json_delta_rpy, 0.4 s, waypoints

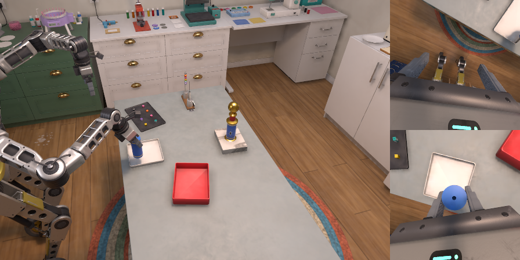R 569 -266 927, 42 11 -90, 26 -97 0, 44. L 464 41 1073, 0 0 -100, 0 -100 0, 110. Base. Camera 346 -1233 1787, 36 68 -64, 88 -47 0

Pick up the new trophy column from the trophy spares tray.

{"right": {"position": {"x": -2.0, "y": 0.6, "z": 4.4}, "rotation": {"roll": 0.0, "pitch": 0.0, "yaw": -0.2}, "grip": 0.31}}
